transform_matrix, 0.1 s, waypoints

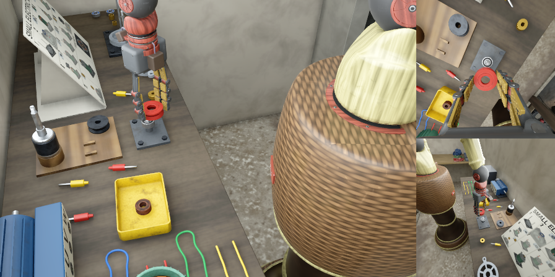R 487 -202 112, 0 1 -100, -64 -77 0, 56. Camera 309 561 699, 4 -74 -67, -100 -4 -1
matrix: 0.770 -0.639 -0.001 0.487 -0.639 -0.770 0.006 -0.202 -0.005 -0.004 -1.000 0.112; gripper: 0.056

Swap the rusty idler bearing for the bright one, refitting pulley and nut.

matrix: 0.746 -0.666 0.007 0.508 -0.666 -0.746 -0.002 -0.229 0.006 -0.004 -1.000 0.099; gripper: 0.049
